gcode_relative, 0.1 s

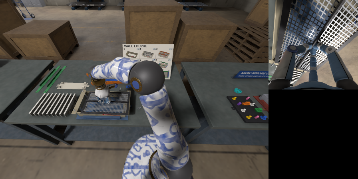R 417 345 966, 0 0 -100, -100 5 0, 0, tips 0 -12 146, 6 3 146, -4 2 146. Base. Head 0 49. Camera 18 152 1546, 66 0 -75, 0 -100 0

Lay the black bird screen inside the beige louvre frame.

G91 G1 X-0.4 Y0.9 Z-0.3 A0.0 B0.0 C0.0 S23.9
